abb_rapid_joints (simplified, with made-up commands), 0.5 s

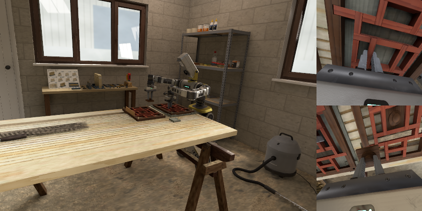R joints 98 8 -84 58 -87 101 -39, 539 -40 877, 0 0 -100, 100 0 0, 24. L joints 87 26 -87 115 -91 93 -1, 351 48 782, 1 -1 -100, -100 1 -1, 13. Torso joints 233. Base. Camera 1472 1654 1312, -50 -83 -25, -86 51 6
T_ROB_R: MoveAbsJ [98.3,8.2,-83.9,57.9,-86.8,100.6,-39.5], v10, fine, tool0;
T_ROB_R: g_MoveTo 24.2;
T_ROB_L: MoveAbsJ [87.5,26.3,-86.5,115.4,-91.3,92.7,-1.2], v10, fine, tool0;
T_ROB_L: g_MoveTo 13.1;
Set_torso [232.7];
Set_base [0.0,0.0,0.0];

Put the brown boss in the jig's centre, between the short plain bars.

T_ROB_R: MoveAbsJ [98.3,8.2,-83.9,57.8,-86.8,100.6,-39.5], v10, fine, tool0;
T_ROB_R: g_MoveTo 0.2;
T_ROB_L: MoveAbsJ [86.9,26.2,-87.2,115.7,-92.3,92.2,-1.0], v20, fine, tool0;
T_ROB_L: g_MoveTo 23.9;
Set_base [0.0,-0.1,0.0];
